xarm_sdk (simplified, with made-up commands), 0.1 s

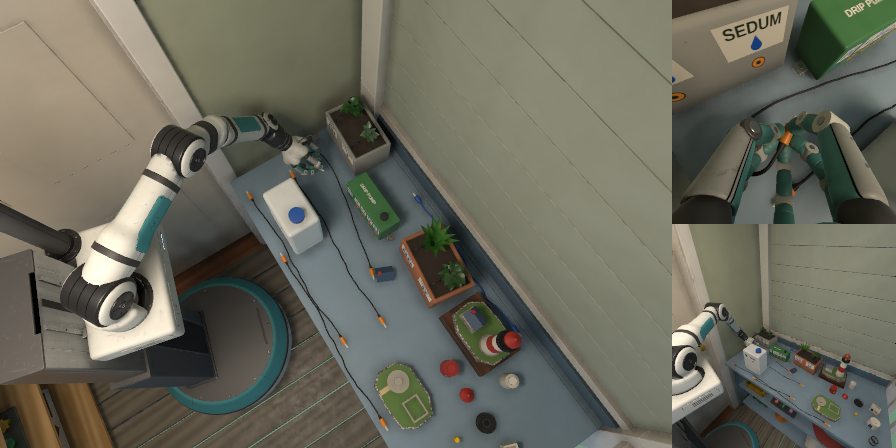R 628 363 63, 49 -31 -81, -85 -37 -37, 10, tips 0 -12 145, 19 -6 144, 8 11 146, -8 11 145, -12 -4 145. Base. Camera 529 -332 1474, 7 32 -95, 95 -32 -4
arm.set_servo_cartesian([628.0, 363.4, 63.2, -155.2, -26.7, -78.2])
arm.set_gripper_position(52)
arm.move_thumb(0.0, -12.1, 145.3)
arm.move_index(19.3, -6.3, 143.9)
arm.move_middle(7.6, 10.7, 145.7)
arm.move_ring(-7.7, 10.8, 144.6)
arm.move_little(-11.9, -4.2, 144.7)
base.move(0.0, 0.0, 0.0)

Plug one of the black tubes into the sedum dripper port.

arm.set_servo_cartesian([637.7, 358.7, 62.0, -157.1, -32.8, -62.7])
arm.set_gripper_position(0)
arm.move_thumb(-1.0, 3.9, 134.8)
arm.move_index(5.8, -1.8, 137.0)
arm.move_middle(-7.4, -8.3, 128.7)
arm.move_ring(1.8, -6.2, 132.6)
arm.move_little(6.1, 5.3, 131.7)
base.move(0.1, 0.0, 0.0)
